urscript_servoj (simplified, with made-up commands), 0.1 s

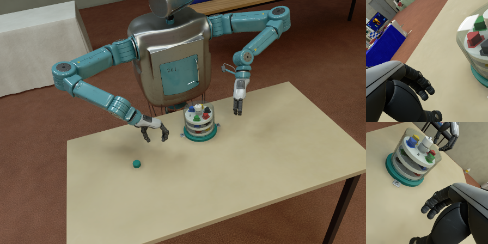R joints 117 68 -119 111 117 -44 -45, 462 -248 91, 1 1 -100, 31 95 1, 47, tips 15 16 124, 24 78 126, 6 77 126. L joints 116 49 -114 125 60 -50 57, 484 135 111, 0 0 -100, -85 53 0, 29, tips 15 -24 124, 24 -69 125, 7 -69 125. Torso joints 236. Base. Camera 1399 -414 941, -74 23 -64, 38 92 -10
right: servoj([2.0401, 1.1869, -2.0773, 1.9391, 2.0409, -0.7698, -0.7795])
right: rq_move(131)
right: set_thumb([0.015, 0.016, 0.124])
right: set_index([0.024, 0.078, 0.126])
right: set_middle([0.006, 0.077, 0.126])
left: servoj([2.0270, 0.8637, -1.9823, 2.1859, 1.0401, -0.8684, 0.9955])
left: rq_move(177)
left: set_thumb([0.015, -0.024, 0.124])
left: set_index([0.024, -0.069, 0.125])
left: set_middle([0.007, -0.069, 0.125])
set_torso([0.236])
set_base([0.000, 0.000, 0.0000])

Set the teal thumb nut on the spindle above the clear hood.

right: servoj([1.9183, 1.1864, -2.0032, 1.7210, 2.2131, -0.9370, -1.1859])
right: set_thumb([0.015, 0.015, 0.124])
right: set_middle([0.006, 0.078, 0.126])
left: servoj([2.0266, 0.8628, -1.9827, 2.1853, 1.0406, -0.8687, 0.9953])
left: rq_move(176)
left: set_thumb([0.015, -0.025, 0.124])
